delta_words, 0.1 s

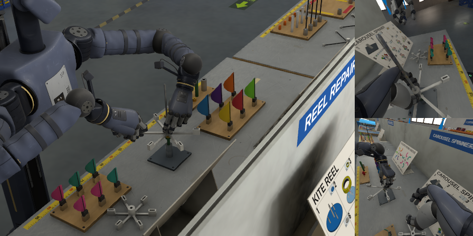R -181 870 1254, -4 91 42, 99 0 11, 33, tips 15 23 124, 24 70 125, 6 70 125, -10 40 66, -21 39 59. L -77 1011 1480, -32 95 1, 7 1 100, 15, tips 14 -30 125, 24 -60 126, 6 -59 126, -10 -43 56, -22 -42 51. Base. Camera 1139, -3 55 83, 100 5 0

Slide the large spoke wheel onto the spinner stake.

R right 0 open 1t500500500i500500500m500500500r500500500l500500500 L right 1 open 4t500503500i500497500m500497500r500500500l501500501 B500500500
